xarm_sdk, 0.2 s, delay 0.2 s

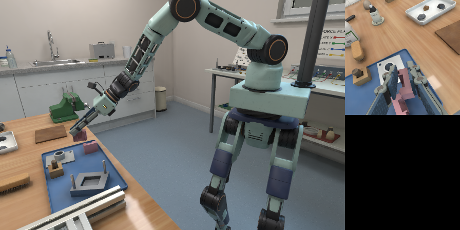R 506 -571 102, 64 -47 -61, -59 -80 0, 21. Camera 915 176 447, -77 -53 -36, -56 83 -2
arm.set_servo_cartesian([506.0, -570.9, 102.1, 179.9, -52.3, -36.4])
arm.set_gripper_position(128)

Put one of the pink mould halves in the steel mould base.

arm.set_servo_cartesian([535.5, -485.0, 121.8, 179.2, -52.3, -42.0])
arm.set_gripper_position(0)
